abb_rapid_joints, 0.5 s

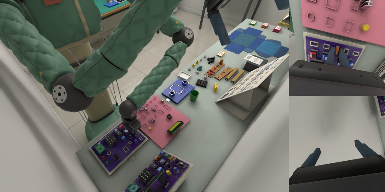R joints 67 -4 -49 93 -4 -116 -41, 863 150 1493, 78 -27 -57, -58 4 -81, 110. L joints 50 29 -94 103 49 -77 -4, 558 1 821, 0 0 -100, 100 9 0, 16. Torso joints 944. Camera 982 -190 1649, -53 37 -76, 62 78 -6
T_ROB_R: MoveAbsJ [67.1,-4.4,-48.7,93.1,-4.0,-116.5,-40.9], vmax, fine, tool0;
T_ROB_R: g_MoveTo 110.0;
T_ROB_L: MoveAbsJ [49.6,28.6,-94.4,103.0,48.6,-76.8,-3.7], vmax, fine, tool0;
T_ROB_L: g_MoveTo 15.7;
Set_torso [944.4];

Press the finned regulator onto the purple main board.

T_ROB_R: MoveAbsJ [67.0,-4.4,-48.8,93.1,-4.0,-116.5,-40.8], vmax, fine, tool0;
T_ROB_L: MoveAbsJ [51.0,34.5,-93.2,107.1,50.4,-76.7,-2.2], vmax, fine, tool0;
T_ROB_L: g_MoveTo 25.7;
Set_torso [945.2];
